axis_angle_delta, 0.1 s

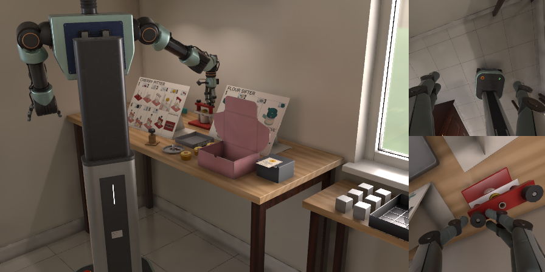R 406 -682 150, 0 0 -100, 100 -4 0, 30, tips 0 -24 146, 12 23 147, -12 23 147. L 472 211 159, 0 0 -100, 0 -100 0, 126, tips 0 75 145, 12 -74 147, -12 -74 147. Base. Camera -1878 270 796, 88 -35 -32, -37 -93 -1

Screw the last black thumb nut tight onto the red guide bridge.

right position: 0.0 -0.1 0.0; rotation: 0.00 0.00 1.00 29.0; gripper: 3.0; thumb: 0.0 0.0 0.0; index: 0.0 0.0 0.0; middle: 0.0 0.0 0.0
left position: 0.0 0.0 0.0
base: 0.0 0.0 0.0
